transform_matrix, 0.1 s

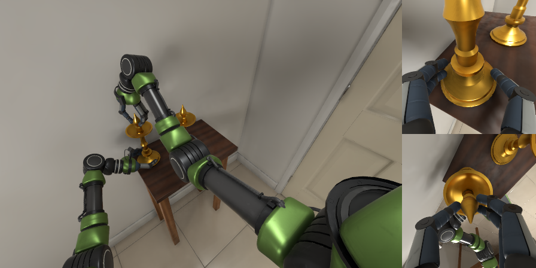R 726 24 1049, -3 -2 -100, -55 -84 4, 28, tips 0 -24 145, 12 21 146, -12 21 147. L 720 28 829, 59 -66 -46, -78 -62 -11, 80, tips 0 49 145, 12 -46 147, -12 -49 146. Base. Camera 112 -29 1478, 69 -26 -67, -36 -93 0
right matrix: 0.837 -0.546 -0.032 0.726 -0.547 -0.837 -0.022 0.024 -0.015 0.036 -0.999 1.049; gripper: 0.028; thumb: 0.000 -0.024 0.145; index: 0.012 0.021 0.146; middle: -0.012 0.021 0.147
left matrix: 0.211 -0.778 0.592 0.720 -0.424 -0.618 -0.662 0.028 0.881 -0.111 -0.460 0.829; gripper: 0.080; thumb: 0.000 0.049 0.145; index: 0.012 -0.046 0.147; middle: -0.012 -0.049 0.146
base: 0.000 0.000 0.000

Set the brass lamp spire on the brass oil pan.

right matrix: 0.998 0.059 -0.012 0.727 0.059 -0.998 -0.003 0.024 -0.012 0.003 -1.000 1.050; gripper: 0.032; thumb: 0.000 -0.026 0.145; index: 0.012 0.023 0.146; middle: -0.012 0.024 0.147
left matrix: 0.216 -0.778 0.591 0.719 -0.429 -0.619 -0.658 0.028 0.877 -0.111 -0.467 0.824; gripper: 0.079; thumb: 0.000 0.049 0.146; middle: -0.012 -0.047 0.147
